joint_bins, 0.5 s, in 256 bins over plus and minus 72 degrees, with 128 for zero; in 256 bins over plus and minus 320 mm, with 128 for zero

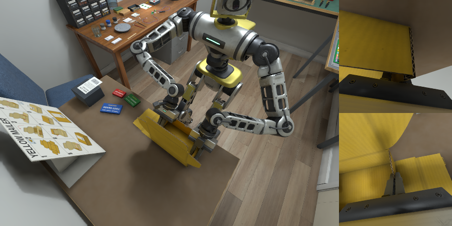R joints 76 12 -95 96 -143 78 86, 502 32 32, 62 7 -78, 11 -99 0, 3. L joints 32 47 -43 117 24 -84 53, 492 243 26, 61 10 -79, -10 99 5, 17. Torso joints 354. Base. Camera 724 314 691, -41 -39 -83, -70 72 1

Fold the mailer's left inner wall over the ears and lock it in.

128 128 128 128 128 128 128 0 127 128 128 127 127 129 128 35 128 128 128 128
